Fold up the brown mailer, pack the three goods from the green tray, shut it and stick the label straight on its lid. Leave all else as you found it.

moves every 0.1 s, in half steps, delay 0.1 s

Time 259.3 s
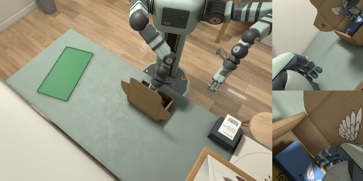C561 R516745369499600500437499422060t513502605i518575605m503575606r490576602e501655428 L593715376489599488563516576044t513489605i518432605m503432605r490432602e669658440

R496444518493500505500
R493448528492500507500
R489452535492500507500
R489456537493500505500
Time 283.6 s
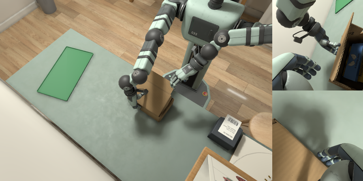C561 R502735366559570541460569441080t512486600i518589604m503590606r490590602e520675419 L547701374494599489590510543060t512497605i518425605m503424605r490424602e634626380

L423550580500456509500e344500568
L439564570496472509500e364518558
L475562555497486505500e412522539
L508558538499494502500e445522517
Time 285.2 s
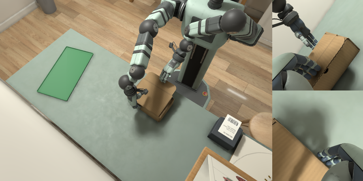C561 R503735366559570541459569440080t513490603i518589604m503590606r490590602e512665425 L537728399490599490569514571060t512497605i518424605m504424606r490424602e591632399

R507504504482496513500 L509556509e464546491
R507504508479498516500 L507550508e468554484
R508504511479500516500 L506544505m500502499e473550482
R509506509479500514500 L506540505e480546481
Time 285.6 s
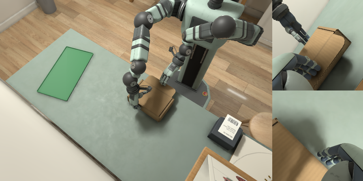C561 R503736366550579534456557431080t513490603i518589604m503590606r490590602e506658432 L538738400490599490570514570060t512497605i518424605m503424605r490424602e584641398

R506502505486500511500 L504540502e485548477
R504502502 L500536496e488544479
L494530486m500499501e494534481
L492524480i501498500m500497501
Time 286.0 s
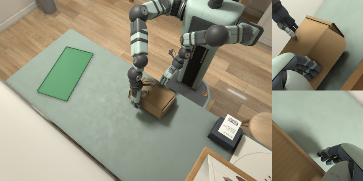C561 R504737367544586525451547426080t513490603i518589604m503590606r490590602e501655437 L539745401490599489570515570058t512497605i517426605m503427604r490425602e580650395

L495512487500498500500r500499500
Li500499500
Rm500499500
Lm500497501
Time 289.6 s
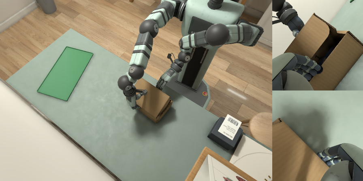C561 R501734365559570541459569440080t513490603i518588605m503590605r490590602e513665424 L532739391477595477568532566060t512497605i518424605m503425605r489424602e581647396

R507502504500502500500t500509502i500495501m500493500 L498498495499504502500
R507504504499504502500 L498496490499506502500
R510508507492504507500 L499496493
R512508512484502514500t500507502i500498501m500496501 L499496497
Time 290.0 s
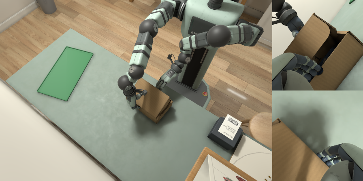C561 R501735365559570539458568441080t513490603i518586605m503588605r490589602e513665425 L532739390476594478570533564060t512497605i518424605m504425606r489424602e582647394

R513508515478500518500t500506502
R513508513478500518500t500503501i500499501 Lm500494499
R512510512478500518500i500499500m500497500 L502498501
R513510511481498515500t500501500 L505498503500500500500
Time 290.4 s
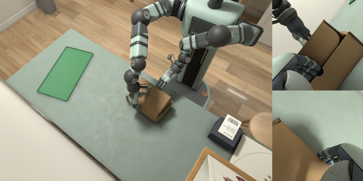C561 R503736366550582527450553432080t513492604i518587605m503588605r490589602e503658434 L532739390476594478570533564060t512497605i518424605m504425605r489424602e583647394

R512508508486498511500m500498500 L511496510
R512508508489500508500i500501500r500501500 L516494517
R509510509488500510500 L519492520e496502504
R509510509488500512500 L520492523e496506500
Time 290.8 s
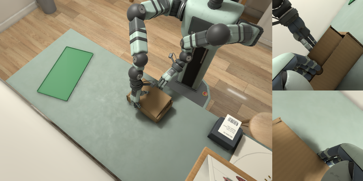C561 R504738367543588519446542427080t513491603i518586605m503586605r490589602e499655439 L534738392476594478570533564062t512497605i518424605m504420605r489424602e582647395

R506512505485500513500t499502501 L517490520m500503501e496502503
R506512505485500513500t499503501i500499500m500498500e485508513 L516486517m500505501e501494507
R506512505486500511500t499499500i500502499m500503500 L512478512
R506512505488500510500t499503501i500499500m500498500 L508476511m500503500
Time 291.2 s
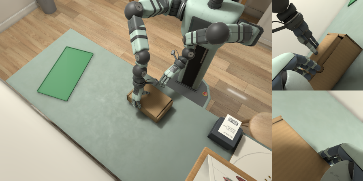C561 R504740368535593510443530423080t513491604i518586605m503586605r490590602e496655443 L537736396476594478570533563061t512497605i518424605m504422605r489424602e581646397

R506512505 L506484505
R506512505498500504500
L504498502
hold
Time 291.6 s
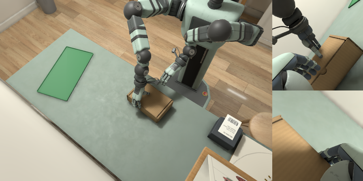C561 R504741368532595506442524422080t513491604i518585605m503584605r490590602e494655444 L537733397476594478570533563060t512497605i518424605m504424605r489424602e582644398

hold
hold
R502492501504500497500t500503501i500501500m500501500 L518486446501494498500t500497500i500504500m500503500r500504500e542474465
R498474499507502495500t500499500i500504499m500504500r500502499 L534474392504490497500t500494500i500507500m500507500r500507500e593460421
R496454494507504495500t500495498i500508497m500508499r500504498 L543468367505488498500t500490500i500510500m500510500r500510500e625470397
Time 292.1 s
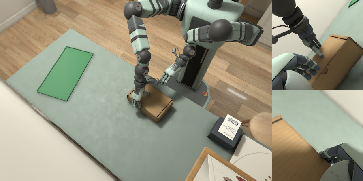C561 R504741368533594507442526423080t513491604i518585606m503584605r490590602e495655444 L538732393477595477569532565059t512496605i518425605m504425605r489425602e585642395

R496440496506502496500t500493497i500508497m500508498r500504498 L546468367504488497500t500499500i500501500m500501500r500505500e634490401
R488424507502496501500 L542466369504488497500t500492500i500504500m500502500r500505500e631502420
R480418522496486504500t500498499i500503498 L542468374504488497500t500499500m500502500r500502500e624508439
R472440538488468510500 L548470376500492500500t500496500i500505500m500505500r500503500e622518451
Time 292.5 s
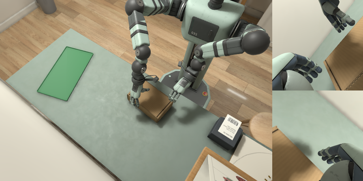C561 R502729368535593511442530424080t513486601i518592603m503593603r489594600e496649446 L546726364481596479563529572046t512490605i518431605m504431605r489433602e612638375

R471472550483452516500 L557474381496498503500t500497500i500502500m500502500e624528461
R470490552482446518500 L573482393488508510500t501489498i500506499m500503499e653548466
R472494551482446518500 L593492407482520518500t500498500i500501500m500502500
R476492548483448516500 L603496417478526522500t500501500
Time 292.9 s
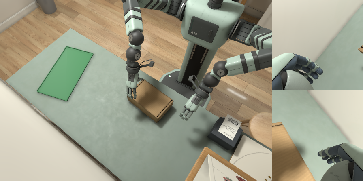C561 R496721377522597509466517407080t513486602i518590604m503593603r490594600e490644461 L557721338478595476561532572036t513484604i518436605m504435605r489436602e641643366

R476490548482448518500 L607496419474526525500
R472492551482446518500 L608496417471528526500
R468494556482444518500 L607496415471530526500
R474498543487458513500 L580496437477522520500
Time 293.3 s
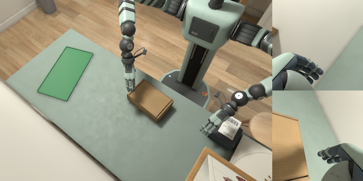C561 R491719387507600502504502400080t513485601i518590604m503593603r490594600e484646476 L578720320457584468565554553035t513484604i518437605m504436605r489436602e677664369

R488500521493480505500 L538498472488510510500
hold
R499500502 L499498502
hold
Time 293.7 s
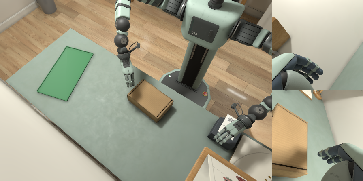C561 R487719392501600496523496403080t513485601i518590604m503593603r490594600e482648484 L588720310446576465564565541035t513484604i518437605m504436605r489436602e684672372

hold
L500496504
R500496504 L497496505
L497496505
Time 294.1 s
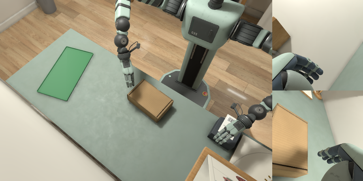C561 R487719392501600496523496403080t513485601i518590604m503593603r490594600e482648484 L588720311446576465564564541035t513484604i518437605m504436605r489436602e684672372

R498498504
hold
hold
R501500503 B500499501
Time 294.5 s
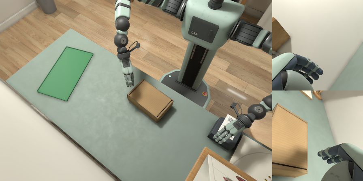C561 R487719392501600496523496403080t513485601i518590604m503593603r490594600e483648484 L588719311446576465564564541035t513484604i518437605m504436605r489436602e684672372

B496494509
B489485525
B483475542
B478466556
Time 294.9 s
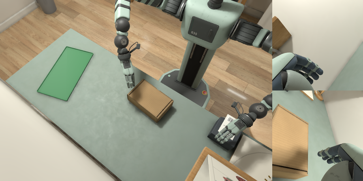C561 R489719391501600497526497403080t513485601i518590604m503593603r490594600e481648483 L592720313447577464563564544035t513484604i518437605m504436605r489436602e686672378

B475461563
B473459566
B475462563
B479468554
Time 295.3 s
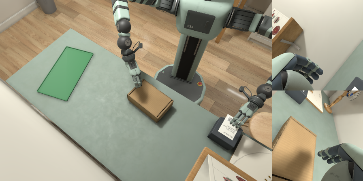C561 R497719390502600496542496410080t513485601i518590604m503593603r490594600e473648479 L612719332454576454554565554035t513484604i518437605m504436605r489436602e694672412

B485477539
B491487522
hold
hold
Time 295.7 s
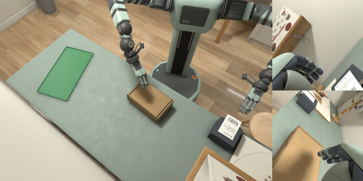C561 R502719389502600497553496416080t513485601i518590604m503593603r490594600e468648473 L624719346460576449547564560035t513484604i518437605m504436605r489436602e695671435

hold
hold
hold
hold
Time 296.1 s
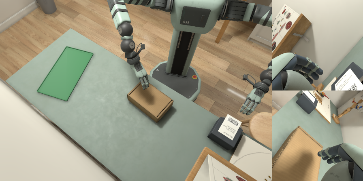C561 R503719388502600497553496416080t513485601i518590604m503593603r490594600e468648474 L625720345460577449547564560035t513484604i518437605m504436605r489436602e695672435

hold
hold
hold
hold
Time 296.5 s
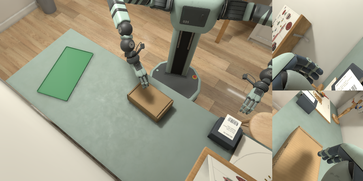C561 R503719389502600497553496416080t513485601i518590604m503593603r490594600e468648474 L624719345460576449547564560035t513484604i518437605m504436605r489436602e695672435

L500522504490500506500
L499548506480500513500
L502564505479500516500
L499558502479500516500
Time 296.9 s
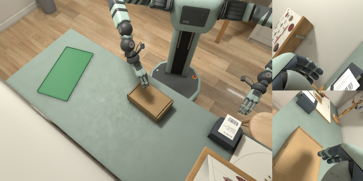C561 R503719389502600497553496416080t513485601i518590604m503593603r490594600e468648474 L624724345457571444544570556035t513484604i518437605m504436605r489436602e694675432

L496552500480500513500
L490544497483500512500
L485524490489500508500
L482508482
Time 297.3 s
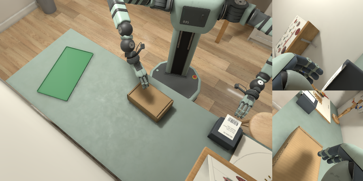C561 R503719389502600497553496416080t513485601i518590604m503593603r490594600e468648474 L624736344450558436536581546035t513484604i518437605m504436605r489436602e687685423

L482498478497500501500
L484498479
L488498488
hold
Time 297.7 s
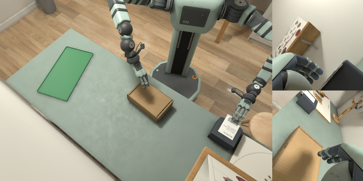C561 R503719389502600497553496416080t513485601i518590604m503593603r490594600e468648474 L620737339449556434534583544035t513485604i518437605m504436605r489436602e682687418

hold
hold
hold
hold
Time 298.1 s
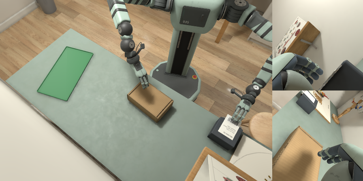C561 R503719389502600497553496416080t513485601i518590604m503593603r490594600e468648474 L619737339449556434534583544035t513485604i518437605m504436605r489436602e681687418

hold
L500500500
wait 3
L501498503t500497500i500504500m500504500r500504500
Lt500495500i500505500m500505500r500505500
Li500505500m500505500r500505500
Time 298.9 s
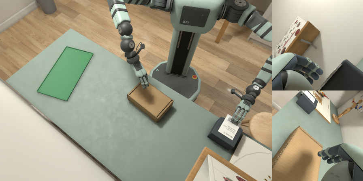C561 R503719389502600497553496416080t513485601i518590604m503593603r490594600e468648474 L619737339449556434534583544034t513484604i518437605m504437605r489437602e681688417

Lt500496500i500505500m500505500r500505500
Lt500496500i500505500m500505500r500505500
Lt500496500i500505500m500505500r500505500
Lt500496500i500505500m500505500r500505500
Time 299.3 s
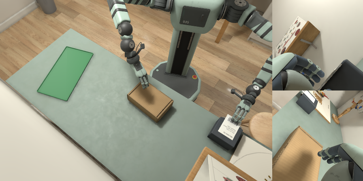C561 R503719389502600497553496416080t513485601i518590604m503593603r490594600e468648474 L619737339449556434534583544022t513479604i518444605m504444605r489444602e681688417

Lt500496500i500505500m500505500r500505500
Lt500496500i500506500m500505500r500505500
Lt500495500i500506500m499505500r500505500
Lt500495500i500506500m499506500r500505500
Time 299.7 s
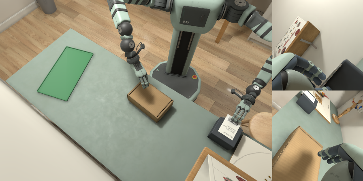C561 R503719389502600497553496416080t513485601i518590604m503593603r490594600e468648474 L619737339449556434534583544012t513474605i518450606m504450606r489450602e681688417

Lt500495500i500504500m500506500r500505500
Lt500495500i500501499m500501499r500505500
Lt500495500
Lt500496498i500505498m500504498r500505500
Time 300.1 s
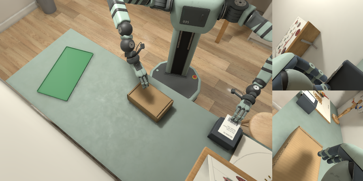C561 R503719389502600497553496416080t513485601i518590604m503593603r490594600e468648474 L619736339449556434534583544003t513470605i518454606m503453607r489456602e681688417

Lt500493497i499509498m501506498r501503499
Lt501488495i499511497m501507498r501505498
Li499508497r501505498
Lr501503498
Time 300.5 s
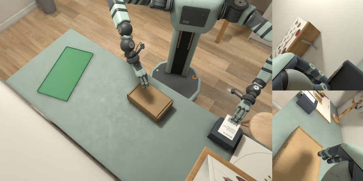C561 R503719389502600497553496416080t513485601i518590604m503593603r490594600e468648474 L619736338449555434534583543000t513468604i517456606m504455606r489458603e681688417

Lr501503498
hold
hold
hold
hold
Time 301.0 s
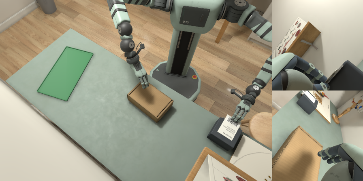C561 R502719389502600497553496416080t513485601i518590604m503593603r490594600e468648474 L619736338449555434534584543000t513468604i517456605m504455606r490458602e681688417

hold
hold
hold
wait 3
L507496508
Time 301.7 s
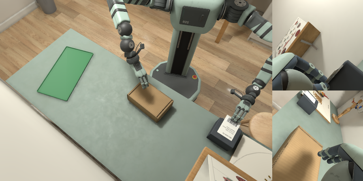C561 R502719389502600497553496416080t513485601i518590604m503593603r490594600e468648474 L618736338449555434534584543000t513467604i517456605m504454606r490457602e681688417

L507490508
L508482511504498497500
L510472512
L512460512503500499500
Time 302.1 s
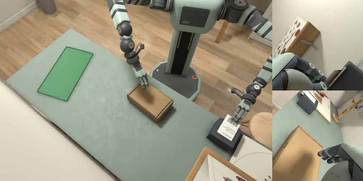C561 R502719389502600497553496416080t513485601i518590604m503593603r490594600e468648474 L619734338450557435535582545000t513466604i517457605m504457605r490458602e682686418

L507452508503500499500
L504446506504500497500t501492497i500507497m500502499r499500500
L504444506504500497500
L505442507504500497500
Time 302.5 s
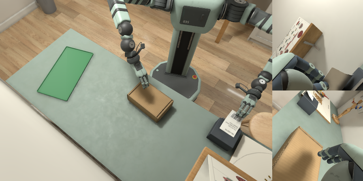C561 R503719389502600497553496416080t513485601i518590604m503593603r490594600e468648474 L621724340451559436536581546000t513466604i517457605m504457605r490460601e687679423

L505446509
L503464508503500499500
hold
hold
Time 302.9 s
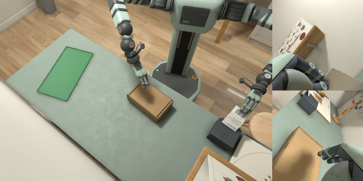C561 R503719389502600497553496416080t513485601i518590604m503593603r490594600e468648474 L621715342451560437537580548000t514466604i518457605m504457605r489460601e692674429

L500500500
R495500502500504500500t500502501i500498501m500499501r500497501 L492498503
R471498508500518500500t500506502i500494501m500495502r500494502 L454498515e487502482
R445498513500534500500t500509503i500491501m500492502r500491502 L414498529500502500500
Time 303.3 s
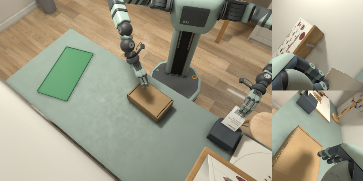C561 R502719389502600497551496414080t513486602i518589604m503593604r490593601e468648474 L620715342451560437537580548000t514466604i518457605m504457605r489460601e692674429

R431498513500542500500t500511502i500490500m500490501r500489501 L394496534
R432500511500542500500i500490500m500489500r500489500 L387496534500502500500
R458498508500526500500i500490500m500489500r500489500 L390500533500502500500
R485498504t500504500i500494500m500489500r500489500 L390500533
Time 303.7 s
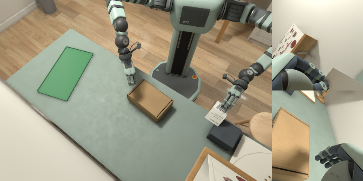C561 R488719391501600497525497403068t513498604i518576605m503580605r490579602e465650480 L598715349451561438538579548000t514466604i518457605m504457605r489460601e684672421

Rt500507500i500495500m500495500r500495500 L392500534500502500500
Rt500510500i500497500m500495500r500495500 L394498534500504500500e426506450
Rt500506500m500496500 L394498534e425512454
Rt500506500m500496500 L394498534500502500500
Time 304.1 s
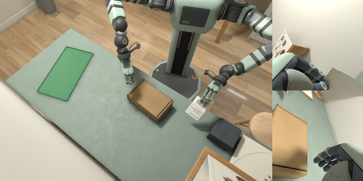C561 R488719391501600497523497403052t513506604i518569605m503572605r490571602e465650481 L575715356450561439539579547000t514466604i518457605m504457605r489460601e669672410

Ri500497500m500499500 L392498534500502500500
Rt500510500i500494500m500498500 L393498532
Rt500501500i500500501m500500501 L394498534500502500500
Ri500502500m500499500 L396498535e410516482
